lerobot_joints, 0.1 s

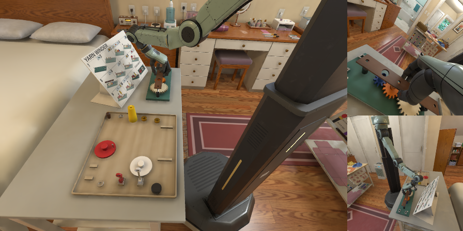R joints -30 34 48 -21 -113 145, 556 171 95, 1 -1 -100, -47 -88 1, 34, tips 19 30 148, 30 82 150, 8 83 149, -13 52 67. Torso joints 759. Base. Camera -282 526 630, 62 -35 -70, -45 -89 5
{"j1.pos": -29.5, "j2.pos": 34.0, "j3.pos": 48.1, "j4.pos": -21.3, "j5.pos": -113.1, "j6.pos": 144.9, "grip.pos": 29, "thumb_x.pos": 19.1, "thumb_y.pos": 29.6, "thumb_z.pos": 148.3, "index_x.pos": 30.2, "index_y.pos": 82.4, "index_z.pos": 149.7, "middle_x.pos": 8.1, "middle_y.pos": 82.6, "middle_z.pos": 149.3, "ring_x.pos": -13.3, "ring_y.pos": 51.6, "ring_z.pos": 67.2, "t1.pos": 758.6, "forward.pos": 0.0, "left.pos": 0.0, "turn_left.pos": 0.0}

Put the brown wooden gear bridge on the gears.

{"j1.pos": -29.5, "j2.pos": 34.2, "j3.pos": 47.4, "j4.pos": -21.0, "j5.pos": -112.8, "j6.pos": 145.5, "grip.pos": 17, "thumb_x.pos": 21.7, "thumb_y.pos": 60.4, "thumb_z.pos": 138.4, "index_x.pos": 28.5, "index_y.pos": 66.7, "index_z.pos": 145.6, "middle_x.pos": 7.9, "middle_y.pos": 67.9, "middle_z.pos": 144.2, "ring_x.pos": -13.3, "ring_y.pos": 51.7, "ring_z.pos": 67.2, "t1.pos": 758.6, "forward.pos": 0.0, "left.pos": -0.1, "turn_left.pos": 0.0}
